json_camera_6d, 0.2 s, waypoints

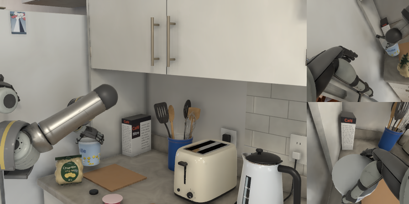R -307 189 1552, -17 76 62, 94 -7 34, 81, tips 12 -18 99, 19 99 98, 3 97 100, -10 94 99, -23 91 83. L -568 7 1283, 17 92 34, -15 37 -92, 81, tips 13 10 103, 18 -89 104, 3 -90 105, -11 -90 102, -24 -88 86. Camera 596, 0 -99 -17
{"right": {"position": [-0.307, 0.189, 1.552], "rotation": [-0.303, -0.643, 0.703, 0.937, -0.066, 0.344], "gripper": 0.081, "thumb": [0.012, -0.018, 0.099], "index": [0.019, 0.099, 0.098], "middle": [0.003, 0.097, 0.100], "ring": [-0.010, 0.094, 0.099], "little": [-0.023, 0.091, 0.083]}, "left": {"position": [-0.568, 0.007, 1.283], "rotation": [0.972, -0.107, -0.207, -0.155, 0.370, -0.916], "gripper": 0.081, "thumb": [0.013, 0.010, 0.103], "index": [0.018, -0.089, 0.104], "middle": [0.003, -0.090, 0.105], "ring": [-0.011, -0.090, 0.102], "little": [-0.024, -0.088, 0.086]}}

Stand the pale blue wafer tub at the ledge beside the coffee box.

{"right": {"position": [-0.269, 0.186, 1.572], "rotation": [-0.220, -0.649, 0.728, 0.968, -0.053, 0.245], "gripper": 0.081, "thumb": [0.013, 0.019, 0.106], "index": [0.016, 0.070, 0.105], "middle": [0.005, 0.081, 0.103], "ring": [-0.009, 0.089, 0.101], "little": [-0.023, 0.091, 0.083]}, "left": {"position": [-0.568, 0.007, 1.283], "rotation": [0.972, -0.107, -0.207, -0.155, 0.370, -0.916], "gripper": 0.081, "thumb": [0.013, 0.010, 0.103], "index": [0.018, -0.089, 0.104], "middle": [0.003, -0.090, 0.105], "ring": [-0.011, -0.090, 0.102], "little": [-0.024, -0.088, 0.086]}}
